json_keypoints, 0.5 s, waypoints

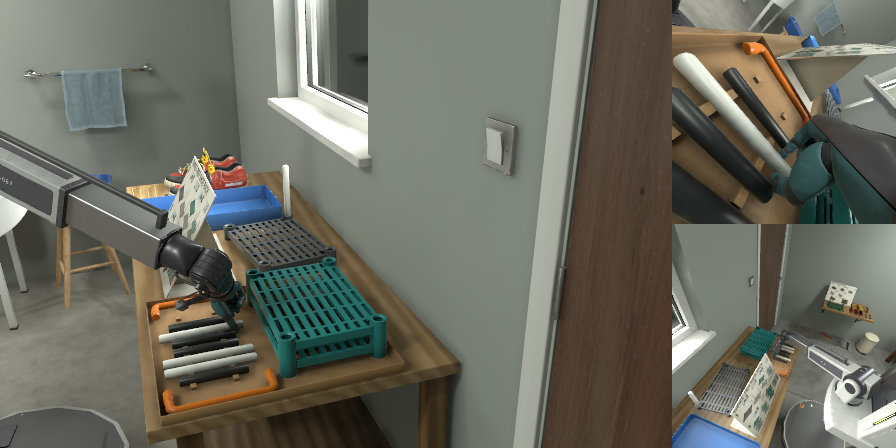R 629 -238 19, 31 4 -95, -12 99 0, 7, tips 14 30 122, 15 68 123, 6 36 86, -9 31 78, -18 33 70. Base. Camera 618 -1507 738, 19 91 -36, 98 -21 -2
{"arm": {"points": [592.0, -242.1, 132.8, 630.7, -251.2, 18.8, 627.4, -224.3, 18.7], "thumb": [13.6, 30.0, 121.8], "index": [15.5, 67.9, 122.9], "middle": [6.2, 36.4, 86.4], "ring": [-8.6, 31.0, 78.4], "little": [-18.4, 32.6, 70.2]}, "base": [0.0, 0.0, 0.000]}

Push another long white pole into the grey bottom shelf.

{"arm": {"points": [592.2, -242.2, 131.6, 630.2, -247.4, 17.4, 627.8, -227.6, 17.5], "thumb": [15.4, 33.3, 121.2], "index": [15.5, 67.2, 122.3], "middle": [6.2, 36.5, 86.6], "ring": [-8.9, 30.9, 77.9], "little": [-18.1, 32.8, 70.6]}}
